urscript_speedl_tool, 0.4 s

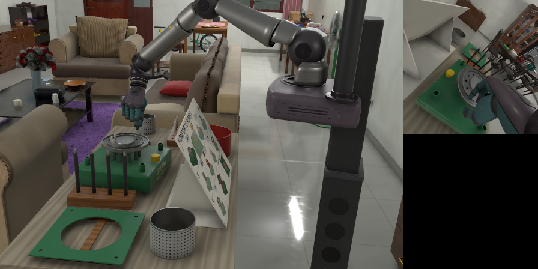R -214 506 1453, 1 100 0, -16 0 -99, 10, tips 15 29 124, 16 65 125, 6 43 74, -10 40 66, -21 39 60. Base. Camera 666, 1 35 94, 100 -3 0

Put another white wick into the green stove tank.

speedl(in_tool([0.081, -0.228, 0.028, 0.01, -0.03, 0.30]), a=5)
rq_move(229)
set_thumb([0.000, 0.000, 0.000])
set_index([0.000, 0.000, 0.000])
set_middle([0.000, 0.000, 0.000])
set_ring([0.000, 0.000, 0.000])
set_little([0.000, 0.000, 0.000])
set_base([0.000, 0.000, 0.000])
